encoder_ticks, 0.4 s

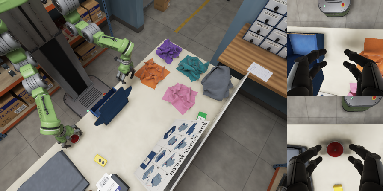R joints 17 -2 74 31 47 -130 -60, 531 -335 839, -1 0 -100, 0 100 0, 71, tips 19 -42 147, 18 44 147, -18 44 147, -18 -44 147. L joints -1 -1 90 22 65 -141 -31, 547 150 929, 0 -17 -99, 0 99 -17, 45, tips 18 31 146, 18 -30 146, -18 -31 146, -18 31 146. Torso joints 658. Base. Camera 1012 -211 1806, -30 34 -89, 78 63 -2
2240,2023,2889,2405,2578,573,1362,71,19,-42,147,18,44,147,-18,44,147,-18,-44,147,2042,2031,3069,2295,2789,444,1692,45,18,31,146,18,-30,146,-18,-31,146,-18,31,146,658,0,0,2048

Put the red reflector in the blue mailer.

2239,2022,2845,2421,2547,623,1330,39,19,-29,147,18,26,147,-18,26,147,-18,-25,147,2042,2031,3069,2295,2789,444,1692,45,18,30,146,18,-31,146,-18,-31,146,-18,30,146,658,0,0,2048
